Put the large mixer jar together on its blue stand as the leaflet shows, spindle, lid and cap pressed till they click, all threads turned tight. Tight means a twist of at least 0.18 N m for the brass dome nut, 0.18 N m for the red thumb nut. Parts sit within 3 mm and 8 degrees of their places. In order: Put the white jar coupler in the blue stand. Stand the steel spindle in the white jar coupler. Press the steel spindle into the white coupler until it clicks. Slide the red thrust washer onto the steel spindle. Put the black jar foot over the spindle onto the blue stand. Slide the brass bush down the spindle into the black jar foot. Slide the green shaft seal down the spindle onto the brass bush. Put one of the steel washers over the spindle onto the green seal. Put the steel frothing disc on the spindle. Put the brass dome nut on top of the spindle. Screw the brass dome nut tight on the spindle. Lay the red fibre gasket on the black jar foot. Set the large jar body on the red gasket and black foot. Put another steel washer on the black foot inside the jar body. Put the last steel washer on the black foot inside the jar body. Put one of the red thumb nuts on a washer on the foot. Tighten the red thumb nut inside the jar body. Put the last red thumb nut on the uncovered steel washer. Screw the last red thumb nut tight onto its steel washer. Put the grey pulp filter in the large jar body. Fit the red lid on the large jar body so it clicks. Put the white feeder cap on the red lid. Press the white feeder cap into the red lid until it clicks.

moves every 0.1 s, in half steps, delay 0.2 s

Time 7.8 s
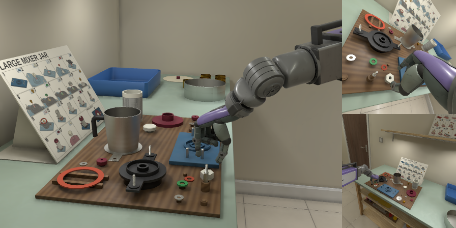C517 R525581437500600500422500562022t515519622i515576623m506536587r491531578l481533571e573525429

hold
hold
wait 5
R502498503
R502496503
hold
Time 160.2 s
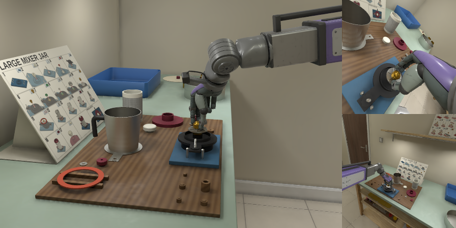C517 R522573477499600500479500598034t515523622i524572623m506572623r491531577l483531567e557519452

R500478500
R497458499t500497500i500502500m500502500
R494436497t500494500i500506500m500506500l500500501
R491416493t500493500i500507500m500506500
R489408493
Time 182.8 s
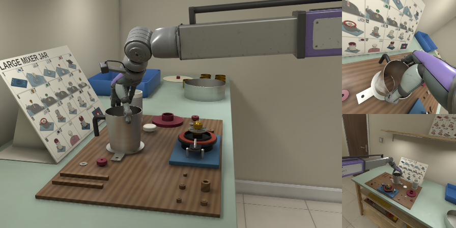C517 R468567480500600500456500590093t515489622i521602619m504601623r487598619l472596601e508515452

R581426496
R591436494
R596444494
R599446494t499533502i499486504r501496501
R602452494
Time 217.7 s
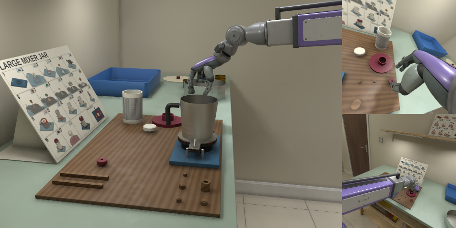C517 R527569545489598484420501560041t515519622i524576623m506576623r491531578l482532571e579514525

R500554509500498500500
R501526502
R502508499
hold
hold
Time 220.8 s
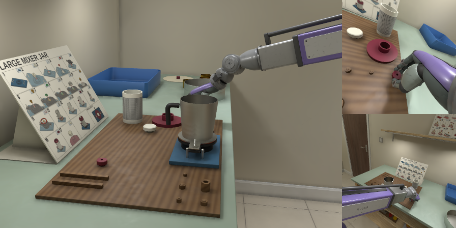C517 R526591548489598483417501556020t515528622i524564623m507564623r492530575l483531567e578535532

R501456447501466502500i498492498m500493497r500499496l501500497
R499452424498450501500r500499496l501500497
R498450411497442499500r500499496
R498452407498440501500
R498454407498440501500t501515495r500500496l500501499
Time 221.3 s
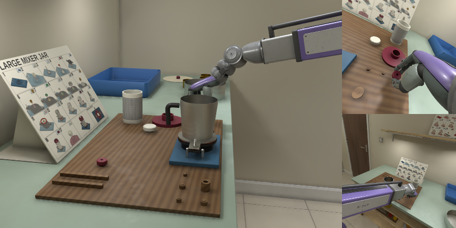C517 R526582537493598481406500534020t516528622i524564623m506563623r492529569l484530560e578527528

R497456405497440499500
R498460407497442499500
R498464411498444501500
R498478431498454501500t500515495r500500497l500501500
R499494454497470499500
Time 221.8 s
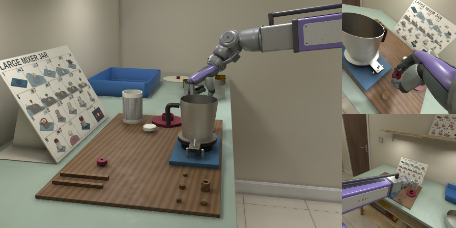C517 R526570511505598480402501480020t516528622i524564623m506563623r492528566l483531557e573518520

R500498476497484499500
hold
hold
hold
hold
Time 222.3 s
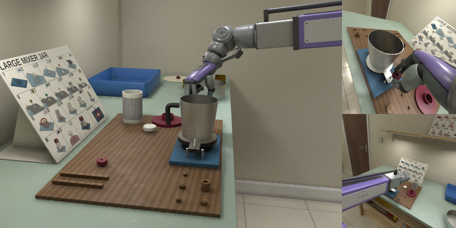C517 R526568500509598482410500456020t515528622i524564623m506563623r492528564l483531557e568516516

hold
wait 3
R500506496
R500514491503500501500
R499516487
R500516489503500501500
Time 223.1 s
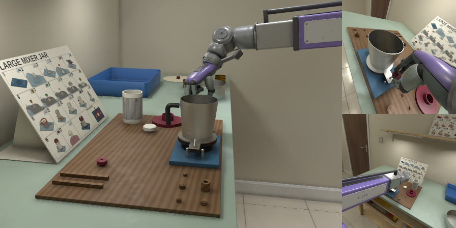C517 R526568500509598481410500456020t515528622i524564623m506563623r492528564l483531557e568516516

R499510494
hold
R500506500
R500512500
R502516499
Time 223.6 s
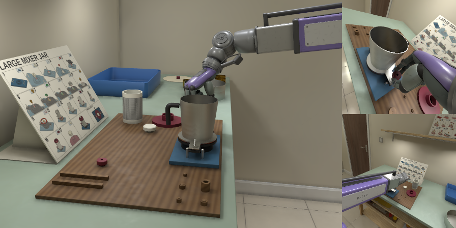C517 R525572498509598483410501456020t515528622i524564623m506563623r492528564l483531557e567519513

R503516501
R503516501
R501516502
hold
hold
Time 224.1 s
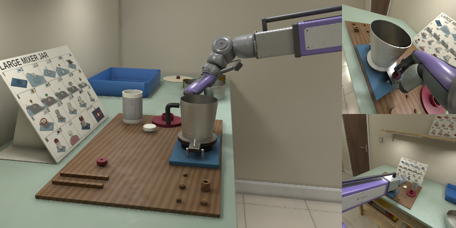C517 R525577498509598483410501456020t515528622i524564623m506563623r492528564l483531557e567522513

hold
R503500501500538500500t500516495i498490498r500501499
R503500501500576500500t501517494m500492497
R505500502500594500500t501518494
R505500502502596499500
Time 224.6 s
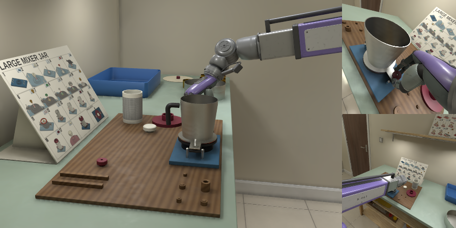C517 R525577498506598482403501474020t514529622i524564623m506564623r492529564l483531557e570523511

R504500500502594499500
R504500498500590500500
R504500498501590502500
R502502499503592501500
R501500502503574501500t502510497i499495499m500495498
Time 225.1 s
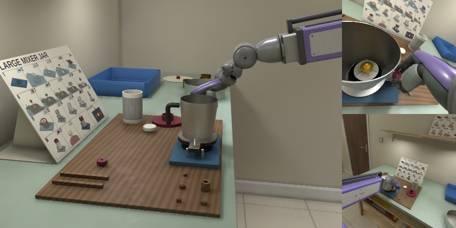C517 R526577498491598483417502556020t514529622i524563623m506564623r492529564l483531557e579522492

Rt500501500i500499500m500499500r500500499
R501500502500490500500t501500500i500501500m500501500r500500501
R501500502500446500500i500502500r499500500
R501500502500418500500t500500499m500501500r500500499
R500498504500410500500t499499500i500501500m500501500r500500499
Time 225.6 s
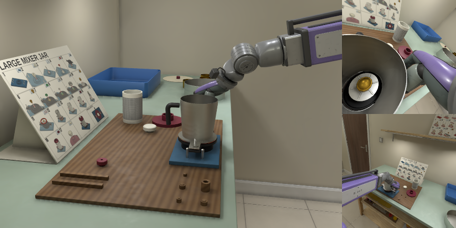C517 R525577498486598487438501578023t514527622i524564623m506565623r493529565l483531557e576523482

R500498504500410500500t499496500i500504500m500505500
R499498503498406501500t500494500i500510499m500508500r499501505l500499505
R496496502498400501500t501496500m500506500r499501506l500499507
R496496500498398501500t502506500i500495500m501495500r499502512l499501513
R497496499498398501500t501507500i500494500m501495500
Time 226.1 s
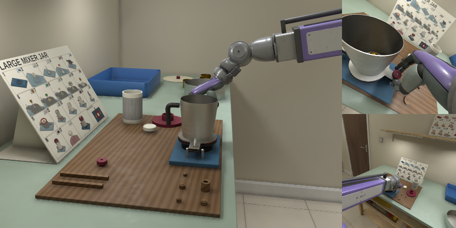C517 R526578498501598482400502505034t514522622i524572623m506571623r492529567l483531559e578523501

R500496500496422502500i500492500m500495500
R501498502496462502500t500505500m500496500
Rt500502499i500495499m500498499
R502498499499498498500t501509497i499491498m500496498r500499497l501500498
Rt502515495i498488498m499493497r500499496l502499496
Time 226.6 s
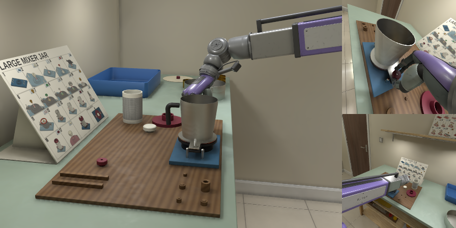C517 R525577498511598485417500444023t515528622i524567623m506566623r491531578l481532570e564523516

Rt502517494m499492497r500499496
R503498501500522500500i498488497r500499496l502500496
R503498503500562500500t502517494r500499496l502500496
R505498502500590500500r500499496l501500496
R507498501500600500500r500499496l501499496
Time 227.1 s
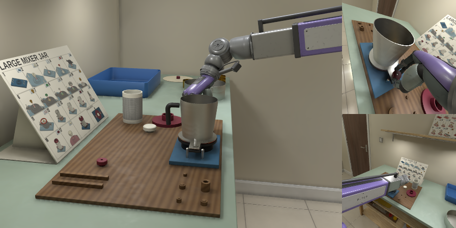C517 R525577498510598483411501455020t514529621i524565623m506564622r492530574l483531565e565523515

R506498499503600501500r500499496l500499496
R504498500503596501500r500499496
R504498498501592502500r500499496l500500498
R504498498501590502500
R504498498503590501500t503516495i498489498r500500497l500501499
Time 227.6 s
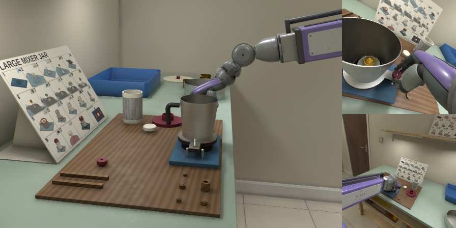C517 R526577498494598482409502542020t514530621i524565623m506565622r492528568l483530559e579523496

R502498499503568501500t502508498i499495499m500496499r500500499
R500498500503528501500t500499500i500500499m500499500r500500501l500500501
R501498502502480499500i500501500m500501500
R499498503499438498500
R499498503499416498500t500500499i500501500m500502500
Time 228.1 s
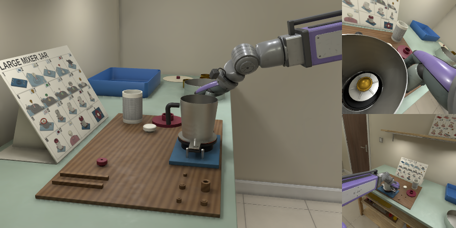C517 R526577498484598489444501583021t514528622i524565623m506565622r492528566l483531558e577523481

R498498505500412500500t500499500i500501500m500502500
R498498505499410503500t500495500i500506499m500506500r500501501l500500502
R497498503498404501500i499507499r500502505l500500505
R496498502498398501500t501500501i499500500m501500501r499503510l499502512
R496498500498396501500t501505500i499496500m501496500
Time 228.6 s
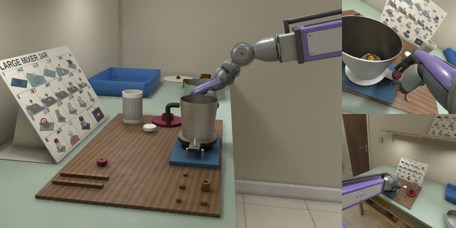C517 R526578498497598482404502526027t514526621i525568623m505569622r492528568l483530559e579523497

R497498499496402502500
R498496501496434502500t500505500i500495500m500495500
R499496503498474501500t500499500i500495500m500495500
Rt500501500i500499500m500499500
Rt501509497i499496498m500498498r500499497l501500499
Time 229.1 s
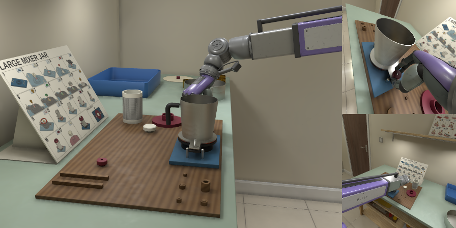C517 R525577498511598485417501445024t515528622i524567623m506566623r491531578l482532570e565523515

Rt502517494i499493498m500495497r500499496l502499496
R502498499499502498500t502518494i499491498m499493497
R503498501500532500500r500499496l502499496
R504498500500572500500i499490498m500493498r500499496l502500496
R506498499500596500500r500499496l501499496
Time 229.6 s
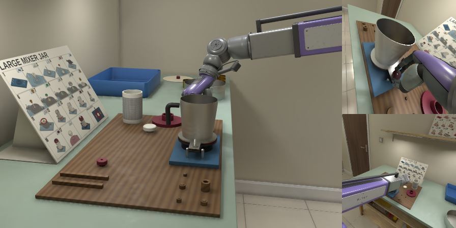C517 R525577498511598484415501447021t515530621i524566623m506565622r491530575l483531566e564523516

R506498499500602500500r500499496l501499496
R504498500501600502500m499492497r500499496l500499496
R504498498503594501500m499492497r500499496
R503498497503588501500r500499496l500501498
R503498497501590502500t504516495m500493498r500500496
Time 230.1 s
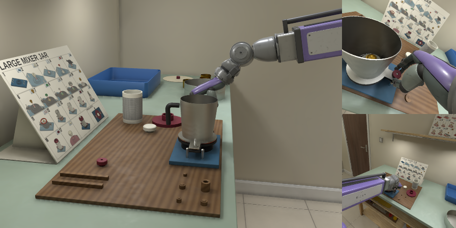C517 R526578498496598481405502531020t514530621i524566623m506565622r491529570l484530560e579523499

R502498499501590502500t503513496i498492498m500495498r500500497
R500498500503558501500t501505499i499497500m500498500r501500500l500500501
R498498501503514501500t499500500i500501500m500501500r500500502l500499501
R501498502500466500500t500499500
R501500502499430498500i500501500m500501500
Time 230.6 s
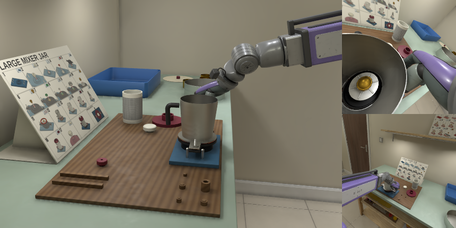C517 R526577498484598488444501583021t514530621i524567623m506565622r492528568l483530558e577523481

R500498504500414500500t500499500m500501500
R497498503501412502500t500497500i500502500m500503500
R497498503499410503500t500495500i500505500m500506500r500501502l500500502
R497498503498404501500t501495500i500504499r500502505l500501507
R496498502498398501500t501496500l499501506
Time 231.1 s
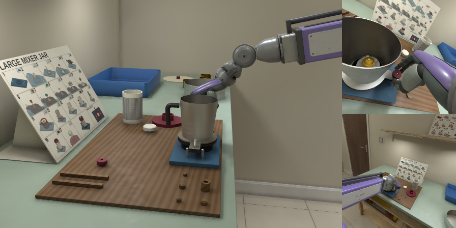C517 R526578498496598482404501530027t514527622i524570623m506568623r492528569l483530559e580523494

R496498500498396501500r500502505l500501505
R497496499498408501500
R498496501498446501500r500501503l500502506
R501498502497482499500
Rl500501503
